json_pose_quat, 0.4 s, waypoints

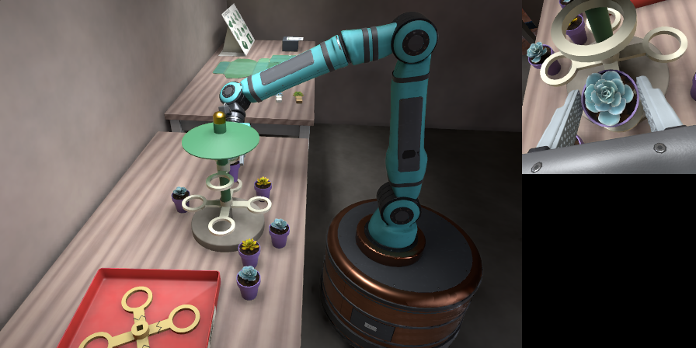R 668 -26 163, 23 78 -59, 96 -28 0, 58. Base. Camera 779 913 747, -18 -81 -56, -97 22 -1
{"arm": {"position": [0.668, -0.026, 0.163], "rotation": [0.273, -0.713, -0.534, -0.364], "gripper": 0.058}, "base": [0.000, 0.000, 0.000]}

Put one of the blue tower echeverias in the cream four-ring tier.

{"arm": {"position": [0.672, -0.018, 0.137], "rotation": [0.253, -0.727, -0.543, -0.335], "gripper": 0.056}}
